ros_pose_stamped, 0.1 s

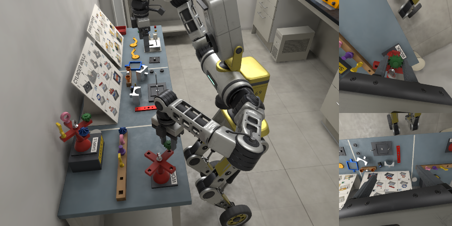R 360 -181 362, 0 0 -100, 0 100 0, 110. L 372 236 155, 0 0 -100, -58 82 0, 38. Base. Camera 511 887 915, -17 -72 -67, -96 26 -4
right_pose: {position: {x: 0.3604, y: -0.1813, z: 0.3619}, orientation: {x: 0.000, y: 1.000, z: 0.000, w: 0.000}}
right_gripper: {position: 0.1100}
left_pose: {position: {x: 0.3717, y: 0.2360, z: 0.1553}, orientation: {x: -0.302, y: 0.953, z: 0.002, w: 0.001}}
left_gripper: {position: 0.0379}
base: {forward: 0.0000, left: 0.0000, turn_left: 0.000}

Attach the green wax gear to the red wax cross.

left_pose: {position: {x: 0.3718, y: 0.2360, z: 0.1536}, orientation: {x: -0.302, y: 0.953, z: 0.002, w: 0.001}}
left_gripper: {position: 0.0280}
